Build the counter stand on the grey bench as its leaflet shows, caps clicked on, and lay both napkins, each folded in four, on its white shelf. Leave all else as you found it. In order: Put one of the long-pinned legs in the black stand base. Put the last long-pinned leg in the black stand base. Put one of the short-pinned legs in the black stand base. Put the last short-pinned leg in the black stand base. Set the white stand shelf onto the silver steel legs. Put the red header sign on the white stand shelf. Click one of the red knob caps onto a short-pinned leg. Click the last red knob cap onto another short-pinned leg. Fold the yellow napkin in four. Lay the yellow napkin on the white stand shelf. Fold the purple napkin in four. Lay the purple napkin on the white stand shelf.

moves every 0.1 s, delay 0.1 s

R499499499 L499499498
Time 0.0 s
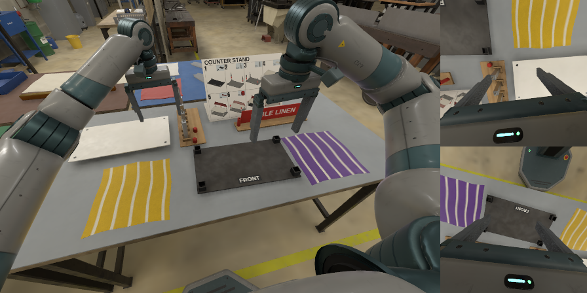C546 R539582344500600500405500468128e615552344 L443596385500600500405500468128e405561316

L500499499
L501499499501501500500
L503499500502503500500
L505498501503505501500
L508498502503507501500
L511498504505510502500
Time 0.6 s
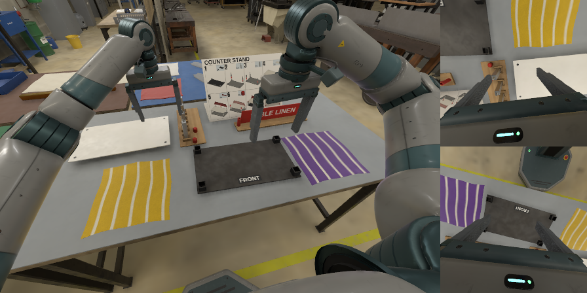C546 R539582345500600500405500468128e615552344 L444596386500600502404500471128e405561316

R500499498 L514498505506512503500
L517498505507515503500
L520497506508517503500
L523497506509520504500e506496503
L527497507510522505500
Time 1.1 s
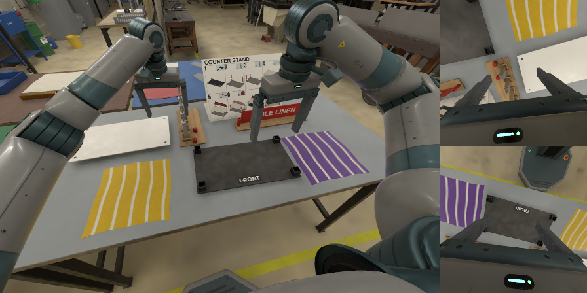C546 R539582344500600500405500468128e615552344 L451595388497599511401498490128e407561317

L530496507511524505500
L532495509513526505500
L530493511515528504500e499499500
L524491514517526502500e490498497
L512487516518521499500e480500493
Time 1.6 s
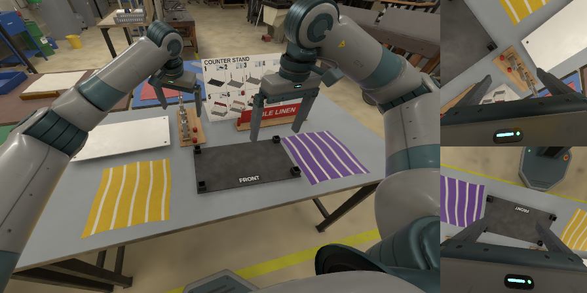C546 R539582344500600500405500468128e615552344 L464594393496595530404488526128e409560318

L501484518519515495500e471503489
L490480518519510492500e464505485
L482477518519507491500e461507482
L478472516519506490500e457506478
L475469513520505490500e457507476
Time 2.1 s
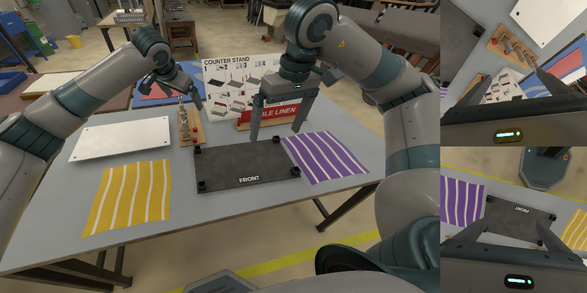C546 R539582344500600500405500468128e615552344 L464587401511583555411483543128e396560313

L474464510521505489500e457506474
L473461507522506489500e455505470
L473458504523506489500e457507468
L474458501523506489500e459506467
L476458498523505488500e463508467
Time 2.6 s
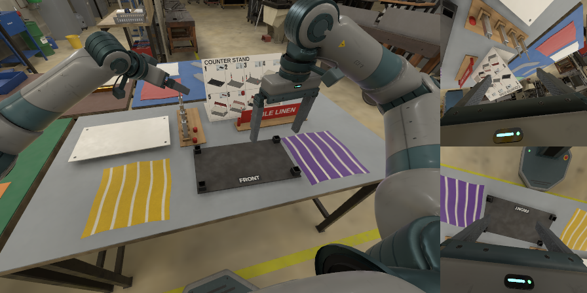C546 R540582344500600500405500468128e615552344 L453571406527559576413483545128e377562301

L477460496522505488500e466509467
L479459492522506487500e469510467
L479459487522506488500e471508467
L478459482522507488500e471509464
L476460477521507489500e473507464
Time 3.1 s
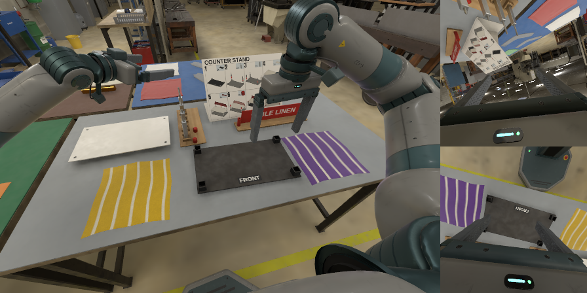C545 R540582345500600500405500468128e615552344 L444553404542525587413483546128e362565286

L474462472522508490500e473506461
L472466468522508492500e474506459
L471471463521508494500e476504459
L470476459521508496500e477503457
L472481454520509497500
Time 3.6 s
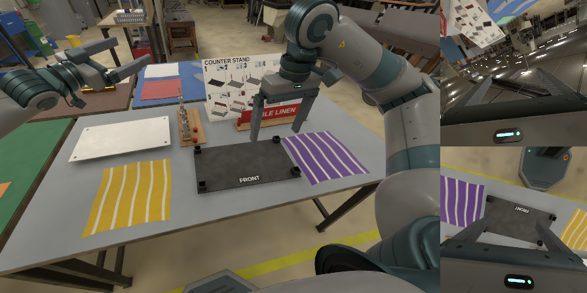C545 R540582345500600500405500468128e616552344 L432538393553490584416479550128e350568268

L475487448519511499500
L477490442518512500500e481497453
L480495437517513502500e483495453
L483500433516514503500e486497454
L486505428514516504500
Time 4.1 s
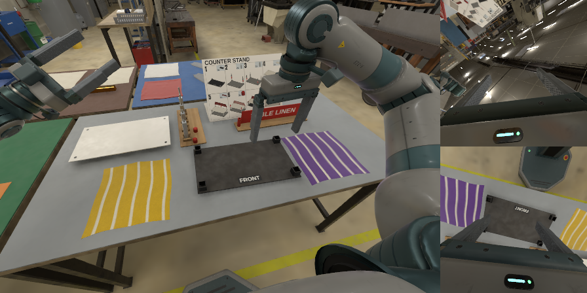C545 R540582345500600500405500468128e616553344 L421532370564468569424465555128e341567247

L488509424512517505500
L490513421511518505500
L491517418509519506500
L492520416508520507500
L491522413506521508500
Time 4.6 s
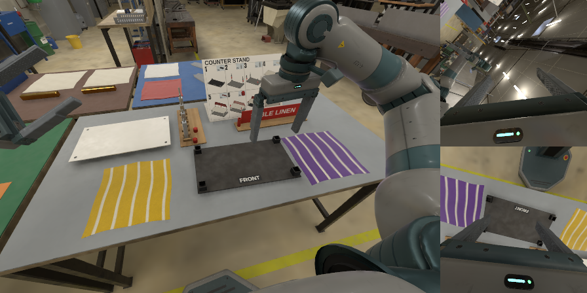C545 R540582345500600500405500468128e616553344 L415537337581462545441449563128e336564225

L492524411506522509500
L493526409506522511500
L497530406510522517500
L502532413517521524500
L506534429524517530500
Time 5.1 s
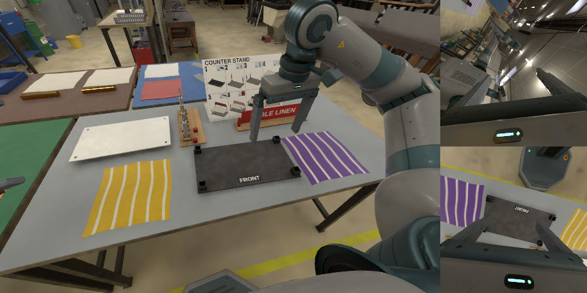C545 R540582345500600500405500468128e616553344 L412548298595473514471436571128e336559204

L506535450529514532500
L503535467531512532500
L497534479532511531500
L491532486531510530500
L486530491529509529500
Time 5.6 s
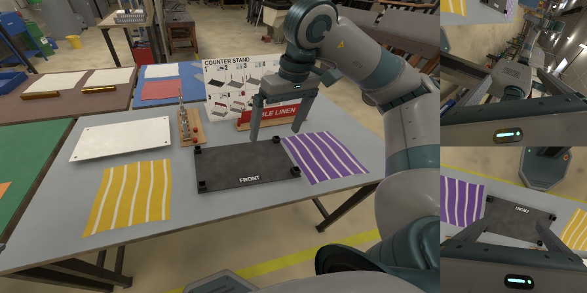C545 R540583345500600500405500468128e615553344 L413564275598519492521411540128e337554196

L482527495528509528500
L478524498526509527500
L474521502524508527500
L471518504522508526500
L470514506520508525500
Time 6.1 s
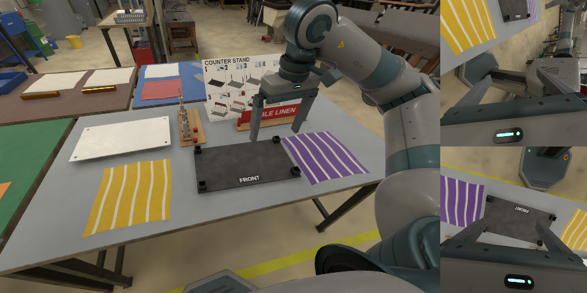C545 R540583345500600500405500468128e615553344 L404576273580560496560420497128e338551193

L469510507519507524500
L469506508517506523500
L469503508516506522500
L470500508514505520500
L471498508512505519500
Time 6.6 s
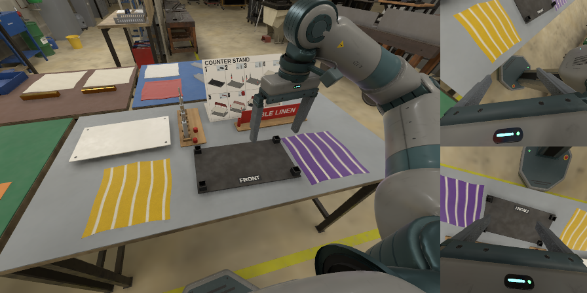C545 R540582345500600500405500468128e615553344 L390581277553584510582452471128e338549190

L473496507511504518500
L475495507510503516500
L477494506509503515500
L479493505508502513500
L482493504506502512500
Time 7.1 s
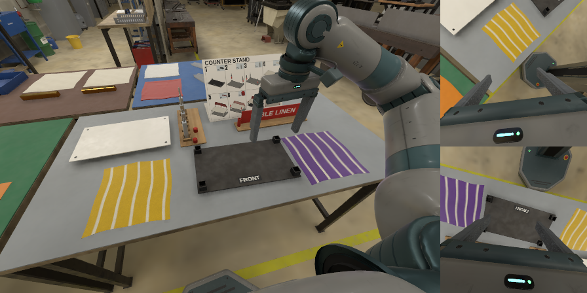C545 R540582345500600500405500468128e615553344 L377579281529593524589483459128e339548188

L485493503505502510500
L488494503504501508500
L491495502504501506500
L493496501503500505500
L496497500
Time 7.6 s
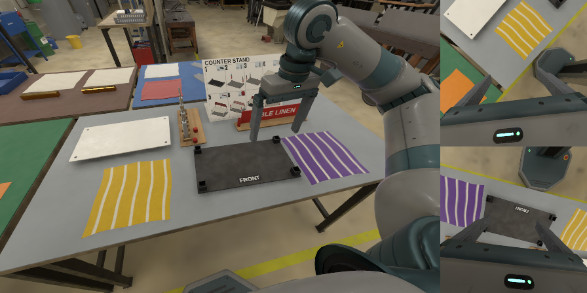C545 R540583345500600500405500468128e615553344 L371577282517594529590497456128e339547187

hold
hold
hold
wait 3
L502498498
hold
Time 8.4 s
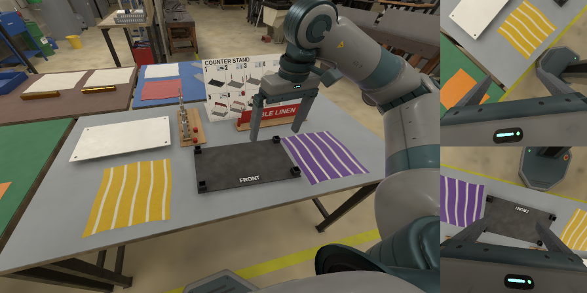C545 R540583345500600500405500468128e615553344 L370577282515594531590500456128e339547187

hold
hold
hold
R495500504500507500460e497494502 Le499500503
R489501510499515500460e496488503
R483502516499524501460e493481504
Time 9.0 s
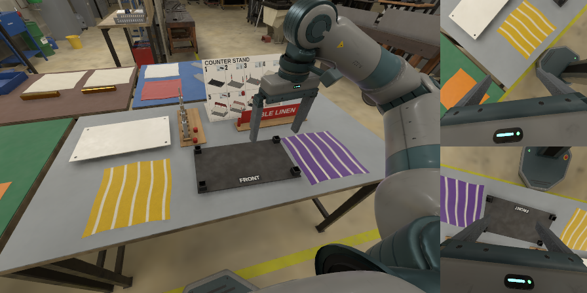C545 R539583345500600500405500470126e615552345 L370576282515594531590500456128e339547187

R479503520498529501460e490477505
R475503522498533501460e490471505
R474504524498536502487e486474506
R473503526499537502500e484483508
R473504526499538502500e481492510
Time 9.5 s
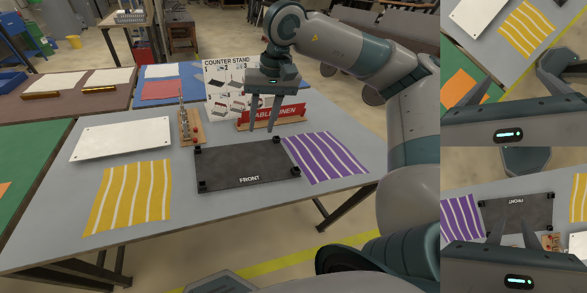C545 R529584354499600496401499513044e611542347 L370576282515594531590500456128e339547187

R473504526499538502500
R472504526499538502500
R472503526499537502500
R472503526499537503500
R473504526499537503500
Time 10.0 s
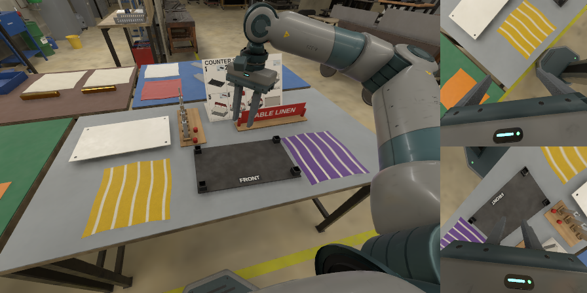C545 R516586367494600496428499570044e599539352 L370576282515594531590500456128e339547187

R473504527499537503500
R473504527499537503500
R472504527500538503500
R472504527500538503500e476497508
R473504527500538503500
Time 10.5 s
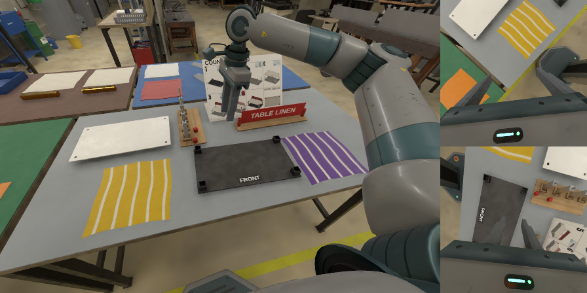C545 R504588378489599498473499596044e591540356 L370576282515594531590500456128e340547186

R473503527500537503500
R474503526500536503500
R477503523500532502500
R482503519500526502500
R489501511501516502500
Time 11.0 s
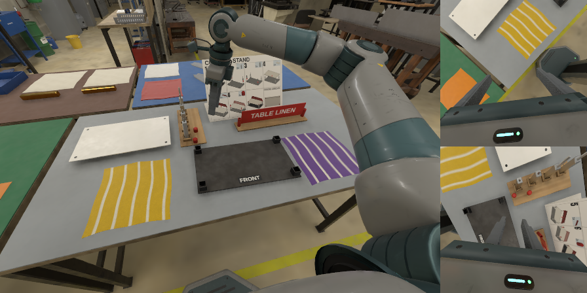C545 R492590390486599504528500596044e580539359 L370576282515594531590500456128e340547186

R497500505
hold
hold
R501499499500500500500
B500501500
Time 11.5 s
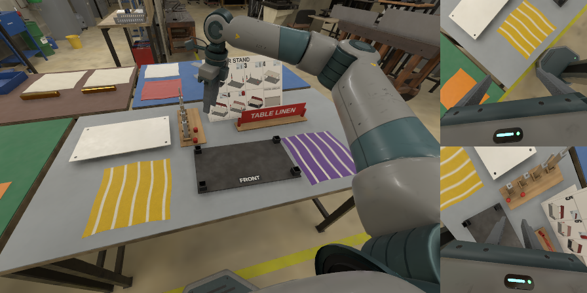C545 R489591393486599506541500591044e578539359 L370576282515594531590500456128e340547186

B504507497
B511518491
B518530485
R496501501 B524540480
B529547477
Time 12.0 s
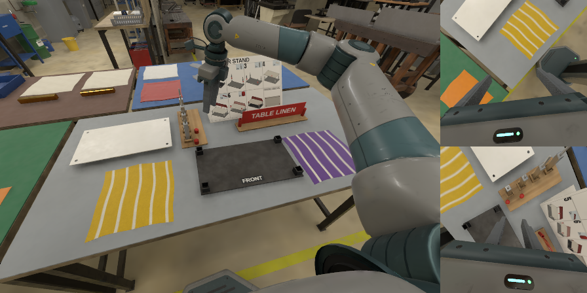C545 R489591393485599506541500591044e576539360 L370576282514594531590501456128e338547187

B531550475
B530549476
B528545477
B523538481
B517529486
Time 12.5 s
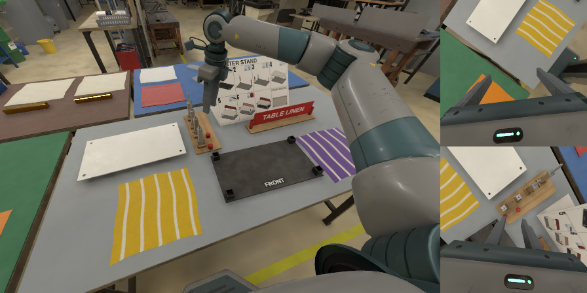C545 R490591393486599506541500591044e577539359 L371577282515594531590500456128e338547188

B510516492
hold
hold
hold
hold
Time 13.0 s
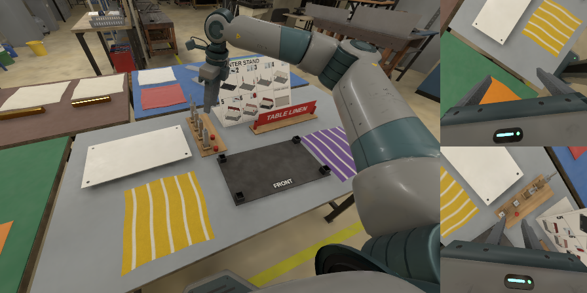C545 R490591393486599506541500591044e578539359 L371576282515594531590500456128e340547186

hold
hold
hold
hold
R498500503500506501500
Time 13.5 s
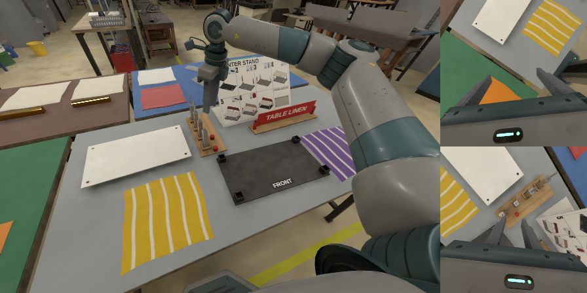C545 R489591393486599506541500591044e578539359 L370576282515594531590500456128e340547186

R492501509501512501500
R485502515501520501500
R481502520501526501500
R479502522502529502500
R479503523502531502500
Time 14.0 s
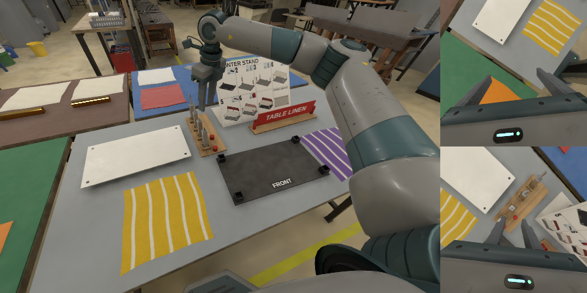C545 R484591397487599509559500581044e572539360 L370576282515594531590500456128e340547186

R479503523503531502500
R480502523503530501500
R482501520502526501500
R486501515502520501500
R493500508502512501500
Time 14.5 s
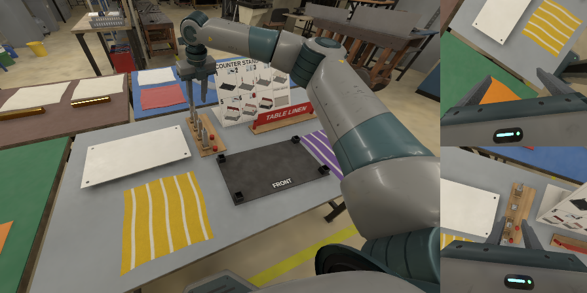C545 R475593408491598517589500546044e558538361 L370576282515594531590500456128e340547186

R498500503
hold
hold
hold
hold
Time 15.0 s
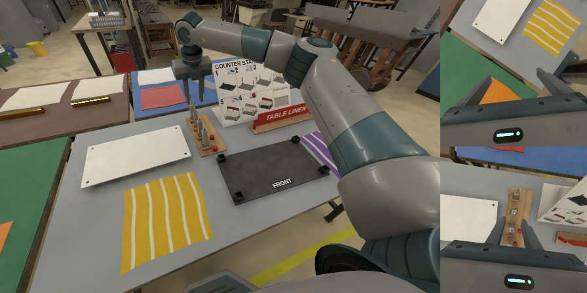C545 R473593410492598520593500537044e555538361 L370576282515594531590500456128e340547186

hold
R502498499
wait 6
R500510503
R498523507
R497540512
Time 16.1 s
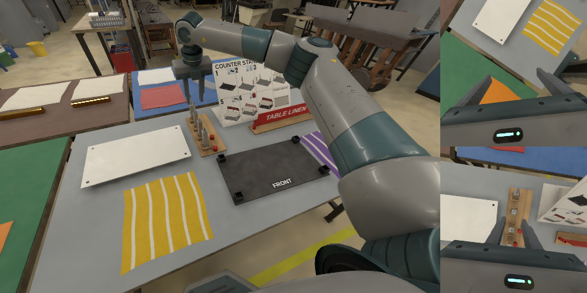C545 R473594410492598520593500537044e555538361 L370576282515594531590500456128e340547186

R496549515
R496553514
R497550510
R498543507
R499534504
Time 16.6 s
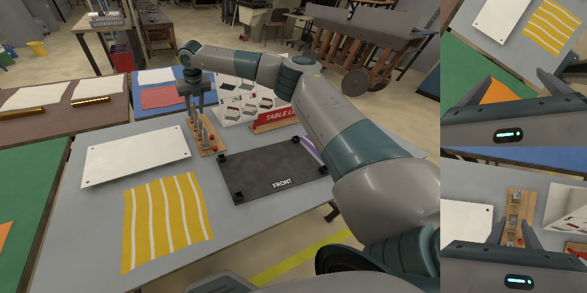C545 R471616416492598519593500537044e551551362 L370576282515594531590500456128e340547186

R500521502
hold
R501502500
R501500499500500500460
R501499499500500500460
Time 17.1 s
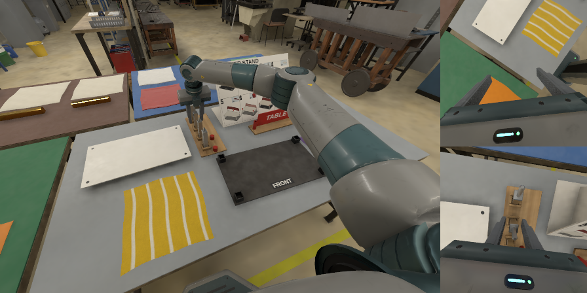C545 R470624417492598520593500537044e550555362 L370576282515594531590500456128e340547186

R501499499500500500470
hold
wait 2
R501485499
R504471499
R515457496 L501499499
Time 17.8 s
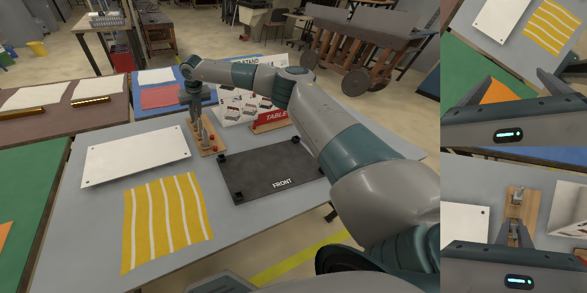C545 R470622417492598520593500537020e550554362 L370576282515594531590500456128e340547186

R530454490
R544460482
R551470473499501500500e554482496
R551481461
R546489452499502500500
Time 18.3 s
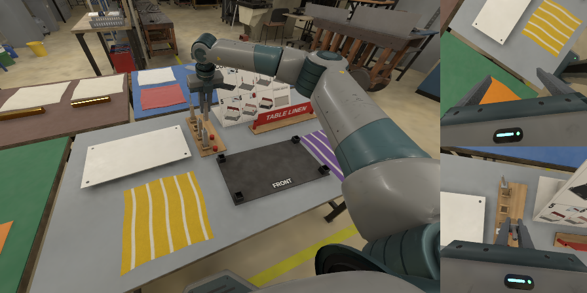C545 R487605409492598520593500536020e570544361 L370576282515594531590500456128e340547186

R538495444
R531500438
R524504435498501499500
R519508434498502500500
R514510433e518502494
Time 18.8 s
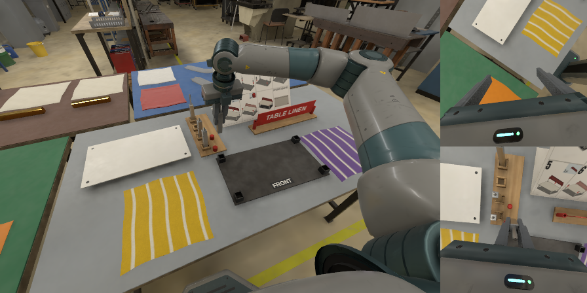C545 R499604386492598521594500534020e587543358 L370576282515594531590500456128e340547186

R511512434
R507511441499501499500
R505509453
R503506470
hold
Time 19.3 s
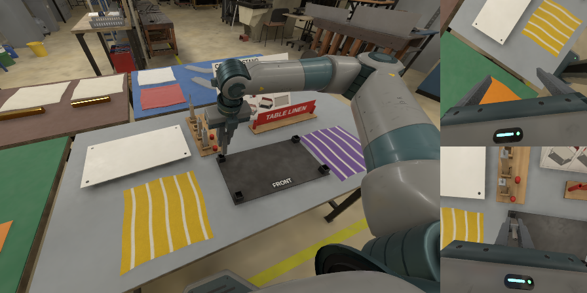C545 R503609361493598521595500532020e592544356 L370576282515594531590500456128e339547187

hold
hold
hold
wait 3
R499501508
R496505516
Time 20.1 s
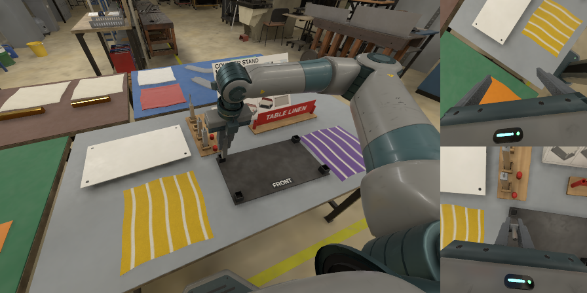C545 R503609359494598520595500532020e592545356 L370576282515594531590500456128e340547187

R495510519
R496515516
R498515509
R499513504
R500511501
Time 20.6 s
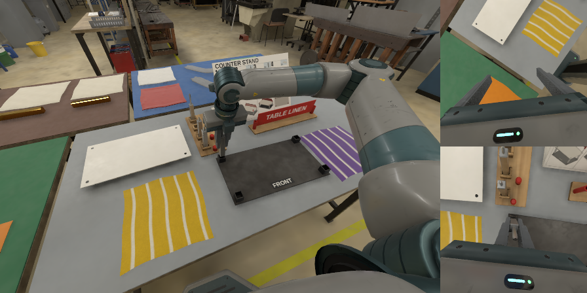C545 R501615366494598519595500532020e590548357 L370576282515594531590500456128e340547187

R501510500
hold
R501502499
hold
R501499499
hold
R501500499
